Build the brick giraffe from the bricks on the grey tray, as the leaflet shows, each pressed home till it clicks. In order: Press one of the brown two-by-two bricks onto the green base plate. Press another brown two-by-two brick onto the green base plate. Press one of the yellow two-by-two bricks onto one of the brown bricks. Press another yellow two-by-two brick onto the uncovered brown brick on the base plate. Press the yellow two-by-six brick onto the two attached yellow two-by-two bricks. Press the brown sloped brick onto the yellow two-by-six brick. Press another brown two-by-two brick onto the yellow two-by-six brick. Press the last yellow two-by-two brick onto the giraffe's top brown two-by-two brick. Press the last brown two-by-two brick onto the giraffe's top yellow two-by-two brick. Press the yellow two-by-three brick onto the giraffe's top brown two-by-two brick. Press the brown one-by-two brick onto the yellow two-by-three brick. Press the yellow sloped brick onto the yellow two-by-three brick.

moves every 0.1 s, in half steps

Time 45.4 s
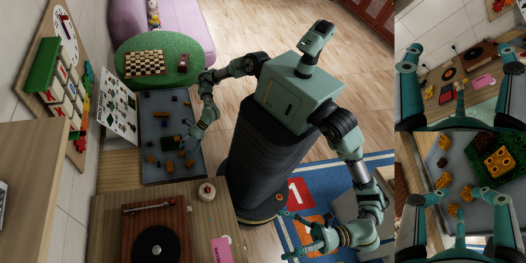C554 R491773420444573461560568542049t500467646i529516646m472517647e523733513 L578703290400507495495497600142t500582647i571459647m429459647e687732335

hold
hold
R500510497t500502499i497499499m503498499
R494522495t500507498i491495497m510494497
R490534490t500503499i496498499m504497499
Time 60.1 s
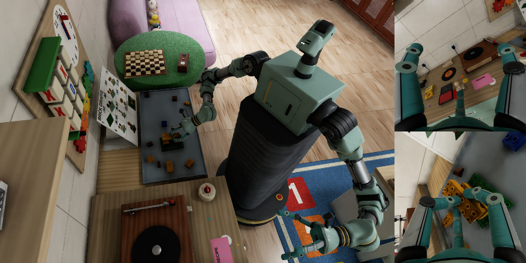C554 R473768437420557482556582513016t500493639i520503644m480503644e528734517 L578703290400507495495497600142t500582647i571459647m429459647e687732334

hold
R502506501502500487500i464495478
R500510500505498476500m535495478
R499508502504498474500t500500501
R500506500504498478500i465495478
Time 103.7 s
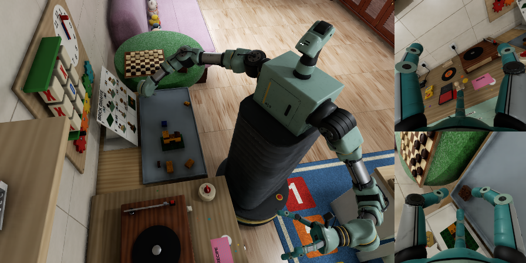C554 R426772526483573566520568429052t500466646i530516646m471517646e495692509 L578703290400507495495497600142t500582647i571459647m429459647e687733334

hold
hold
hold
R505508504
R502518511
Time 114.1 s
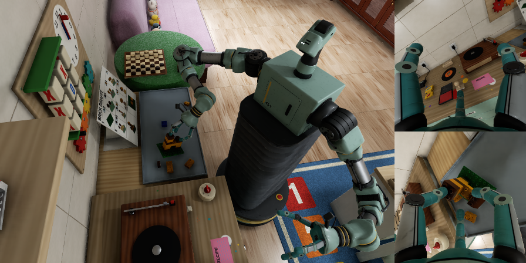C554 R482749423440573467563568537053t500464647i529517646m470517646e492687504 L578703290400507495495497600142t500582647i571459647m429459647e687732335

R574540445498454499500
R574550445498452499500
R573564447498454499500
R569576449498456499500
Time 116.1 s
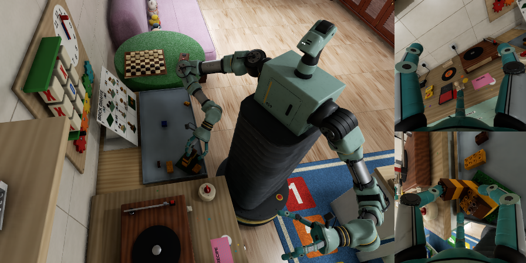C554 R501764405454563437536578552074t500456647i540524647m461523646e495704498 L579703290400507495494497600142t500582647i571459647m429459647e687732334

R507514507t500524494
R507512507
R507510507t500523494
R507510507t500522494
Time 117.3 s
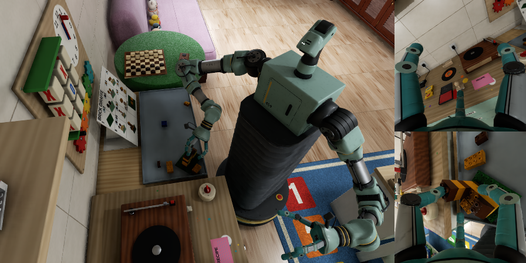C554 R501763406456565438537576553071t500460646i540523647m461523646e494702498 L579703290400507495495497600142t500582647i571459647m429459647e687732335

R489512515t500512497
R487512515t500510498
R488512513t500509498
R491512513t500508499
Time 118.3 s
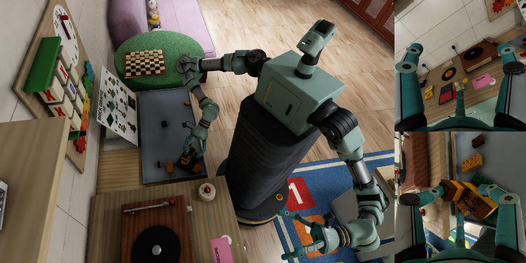C554 R498764408456565438537576553073t500458646i540523647m461523646e494700501 L579703290400507495495497600142t500582647i571459647m429459647e687732334

R500516507t500504500
R502520511t500504500
R501526516
R501530516t500505500
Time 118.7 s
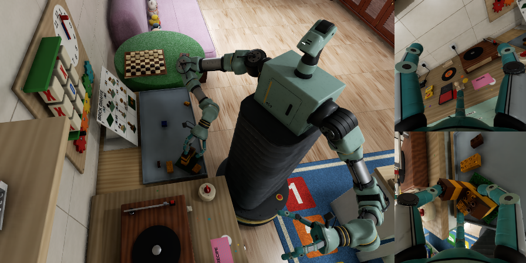C554 R498765408456565438537576553076t500453646i540523647m461523646e495700502 L579703290400507495495497600142t500582647i571459647m429459647e687732334

R501532516
R501532516t500509500
hold
Rt500514500
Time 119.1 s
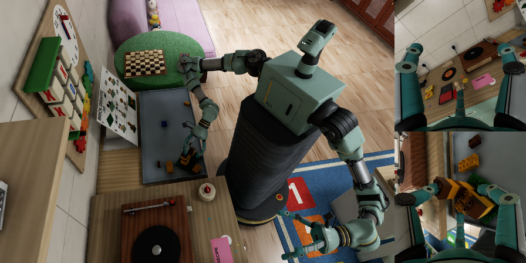C554 R498766410456564437536577552080t500447646i540523647m461523646e496701503 L579703290400507495495497600142t500582647i571459647m429459647e687732334

Rt500516500
Rt500518500
Rt500519500
Rt500521500
Rt500522499
Rt500523499
R504524508t500524498
Rt500525498
Rt500525497
R504526508509502494500t500526497
hold
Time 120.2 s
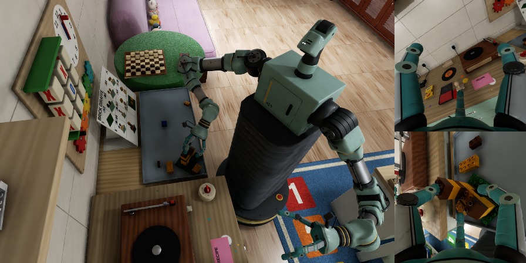C554 R498766409455563437536578552078t500450647i540523647m461523646e496701503 L579703290400507495495497600142t500582647i571459647m429459647e687732334

R506530512t500527496
R510536517t500527496
R512540521t500528495
R514544522t500529495
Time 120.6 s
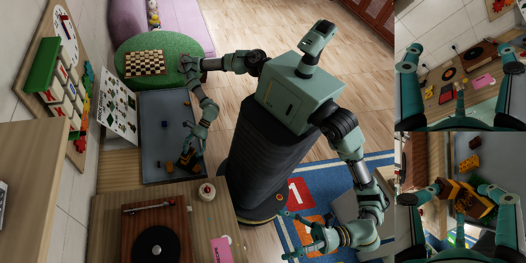C554 R498766410455562436535578551079t500449647i540523647m461523646e496702504 L579703290400507495495497600142t500582647i571459647m429459647e687732334

R514544522
R512542521t500532494
Rt500535494
Rt500536493
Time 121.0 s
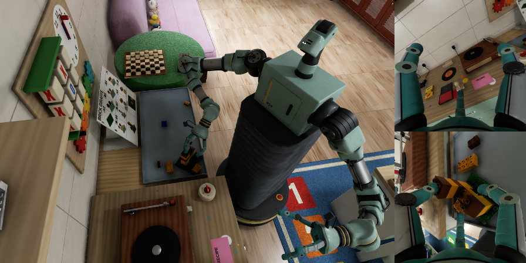C554 R499766411454562436535579551081t500446647i540523647m461523646e497702505 L579703290400507495495497600142t500582647i571459647m429459647e687732334

Rt500537493
Rt500537492
Rt500538492
Rt500538491
Rt500539491
hold
Rt500539491
hold
hold
hold
hold
hold
hold
hold
hold
hold
hold
hold
Rt500539490
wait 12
Rt500539490
hold
hold
hold
hold
hold
hold
hold
Rt500540490
hold
hold
hold
hold
hold
hold
hold
hold
hold
hold
R509540511
R505542506
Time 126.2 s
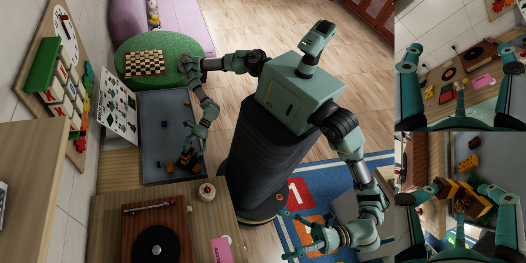C554 R498766411454561436535579550080t500448646i540523647m461523646e497702505 L579703290400507495495497600142t500582647i571459647m429459647e687732334

R503542502
R502542501
Rt500539490
hold
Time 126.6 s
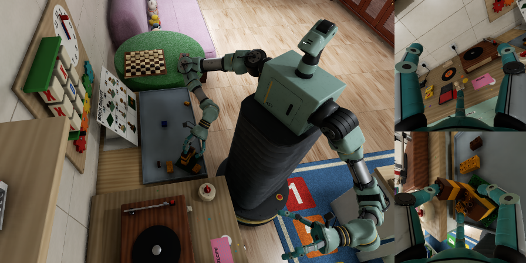C554 R498766409454561436535579550078t500450645i540523647m461523646e497703504 L579703290400507495495497600142t500582647i571459647m429459647e687732334

R507542510
Rt500536491
hold
Rt500536492
Rt500535492
R501500498500500500500t500533493i501501500m498501500
Rt500533494
Rt500531494
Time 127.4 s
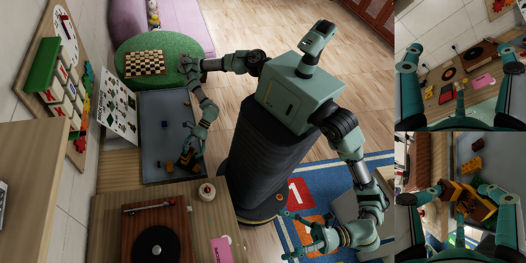C554 R497765409453560435534580549076t500454645i540523647m460523646e497703504 L579703290400507495495497600142t500582647i571459647m429459647e687732334

hold
Rt500522495
Rt500520496
R507516507t500518496
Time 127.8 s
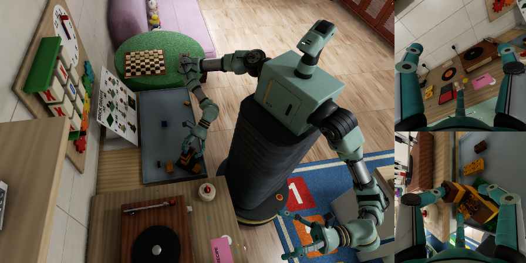C554 R497764408453558434533581548073t500461646i541524647m459524646e497703504 L579703290400507495495497600142t500582647i571459647m429459647e687732334

R506514505t500516497
Rt500515497
Rt500513497
Rt500512498
Rt500510498
Rt500509498
Rt500508498
Rt500507499
Rt500502501
Rt500501500
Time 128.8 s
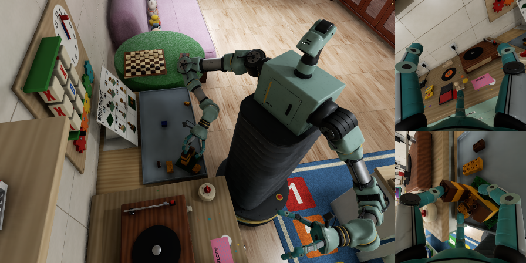C554 R497765409453559434534580549075t500458646i541524647m459524646e497703504 L578703290400507495495497600142t500582647i571459647m429459647e687732334

Rt500502500
hold
hold
hold
Rt500502500
hold
hold
hold
Rt500500501
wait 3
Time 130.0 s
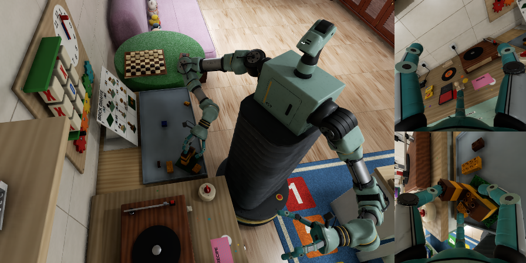C554 R497765409454560435534580550077t500454646i541524647m459524646e497703504 L578703290400507495495497600142t500582647i571459647m429459647e687732334

Rt500501500
hold
hold
Rt500501500
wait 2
R501502498
R498500496500500500500t500501501
R496496495499498502500
R494492491
R493490490499496502500
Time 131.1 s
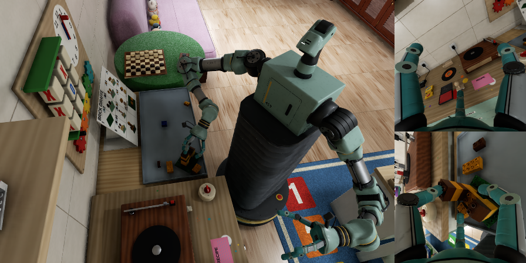C554 R497765408454560434534580550076t500455646i541524647m459524646e496702504 L578703290400507495495497600142t500582647i571459647m429459647e687732334

R491486489496496502500
R494484488496496502500
R495484489495496504500t500498500
R497482490495496504500
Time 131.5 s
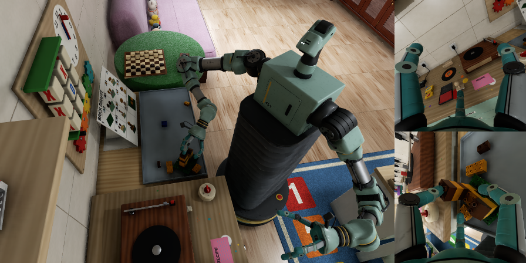C554 R495763406456558432532581549076t500457646i541524647m459524646e496700504 L578703290400507495495497600142t500582647i571459647m429459647e687732335

R497482490495496504500
R497482490495494504500
R498484489t500499500
R497484490496496502500
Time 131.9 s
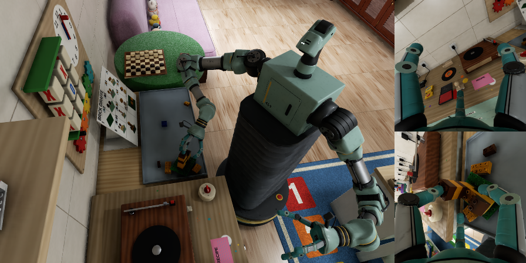C554 R494760405457556429529583548076t500456646i541524647m459524646e496699505 L578703290400507495495497600142t500582647i571459647m429459647e687732335

R499486492496496502500
hold
hold
R504496498
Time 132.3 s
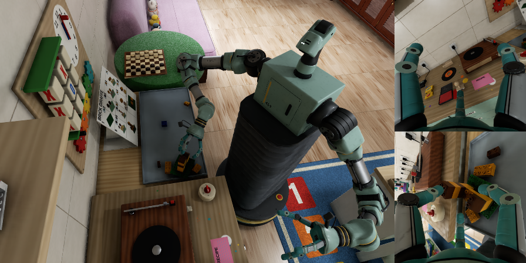C554 R493759404457554428528584547076t500456646i541524647m459524646e495698505 L578703290400507495495497600142t500582647i571459647m429459647e687732335

hold
R504498498
hold
R504498498t500503501i496498500m504498500
R504492491500496503500t500504501i496497500m509495500
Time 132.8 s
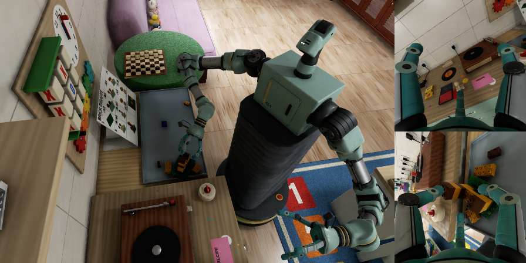C554 R493758404457554428527584547073t500457646i539523647m460523646e495698505 L578703290400507495495497600142t500582647i571459647m429459647e687732335

R502486484502492504500t500504501i496497500
R500480476503486507500t500505500i496497500m504497500
R498478472503480510500i495498500m503498500
R497478470503478510500t500502500i498499500m501499500
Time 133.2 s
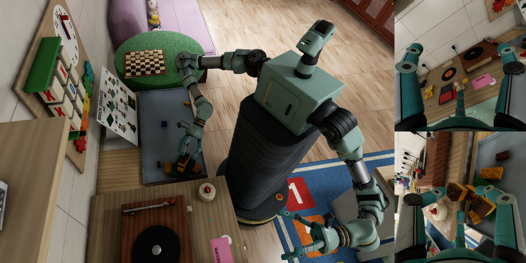C554 R493755400461554425521584550061t500462647i534520647m467519646e494696504 L578703290400507495495497600142t500582647i571459647m429459647e687732335

R497480470503478510500t500507498i491495498m510495498
R496482468503482507500t500501500i499499500m501500500
R495484462i499499500
R496490465500494503500t500497501m496502501
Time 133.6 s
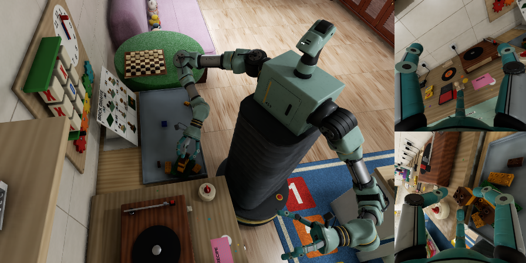C554 R492753395466553422513584552055t500464646i532518647m470518646e492692501 L578703290400507495495497600142t500582647i571459647m429459647e687732335

R497496470
hold
hold
hold
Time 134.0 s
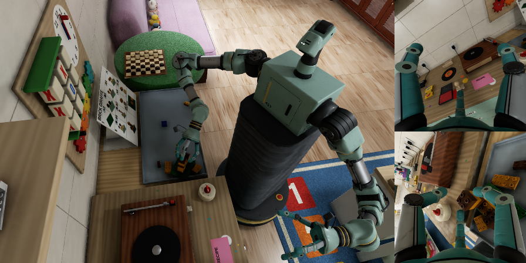C554 R491753392466553422512584552057t500463647i532518647m468519647e491692498 L578703290400507495495497600142t500582647i571459647m429459647e687732335

hold
Rt500504500i496498500m503498500
Rt500512500i490494500m510494500
Rt500512500i490494500m510494500
Rt500512500i489494500m510494500
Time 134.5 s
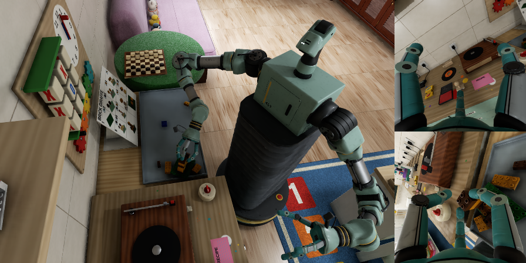C554 R491752392466553422512584552037t500474647i523513647m476514647e491692498 L578703290400507495495497600142t500582647i571459647m429459647e687732335

Rt500504499i495497499m505497499
Rt500512495i484491492m516491493
R504498498t500520489i472484482m528485483
Rt500525485i465481474m535481474
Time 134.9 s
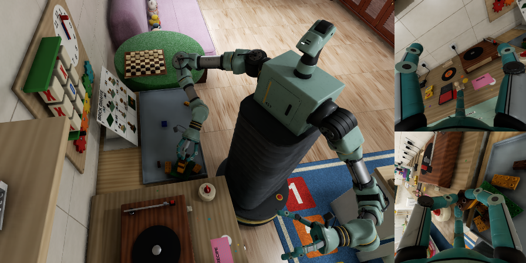C554 R491753392466553422512584552019t500491640i520505644m479506645e491692498 L578703290400507495495497600142t500582647i571459647m429459647e687732335

Rt500517489i466485476m534485476
Rt500508495i467489478m533488478
Rt500504499m533491479
Rt500503499
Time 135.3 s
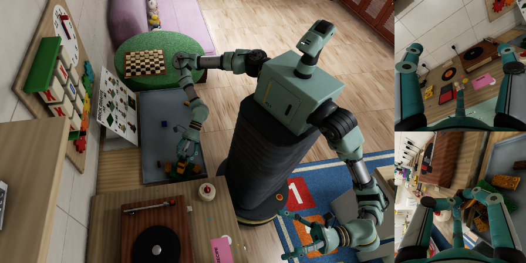C554 R491752392466553422512584552015t500495637i520503644m479503644e491692498 L578703290400507495495497600142t500582647i571459647m429459647e687732335

Rm534492479
Ri467492479
Rt500503499i467492480m533493481
R504494501t500502499i468493480
R506490502t500502500i468493481m532494482
